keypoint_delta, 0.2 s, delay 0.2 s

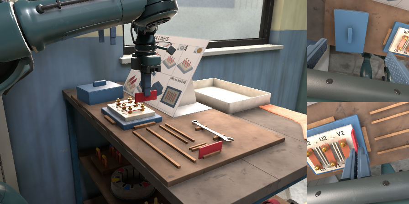R -23 229 812, 0 100 -1, 48 -1 -88, 3. L -190 90 1098, 0 100 0, 53 0 -85, 110. Base. Camera 355, 0 31 95, 100 0 0

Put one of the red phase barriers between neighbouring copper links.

R442505566501499496498499505 L500500500 B500500500
